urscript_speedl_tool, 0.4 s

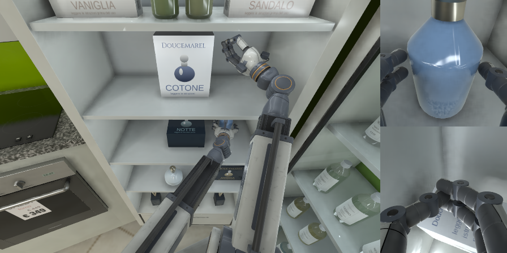R 130 161 614, -55 -31 78, 0 93 37, 0, tips 0 -1 140, 12 0 144, -12 0 144. L 194 581 659, 25 26 93, 97 0 -26, 84, tips 0 51 146, 12 -50 147, -12 -51 147. Camera 648, 0 67 74, 100 0 0

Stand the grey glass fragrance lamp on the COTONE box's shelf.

speedl(in_tool([0.000, 0.000, 0.000, 0.00, 0.00, 0.00]), a=5) # right
rq_move(255) # right
set_thumb([0.000, -0.049, 0.025]) # right
set_index([0.000, 0.038, 0.021]) # right
set_middle([0.000, 0.039, 0.021]) # right
speedl(in_tool([0.000, -0.001, 0.004, 0.00, 0.00, 0.00]), a=5) # left
rq_move(82) # left
set_thumb([0.000, 0.004, -0.001]) # left
set_index([0.000, 0.002, -0.001]) # left
set_middle([0.000, 0.004, -0.002]) # left
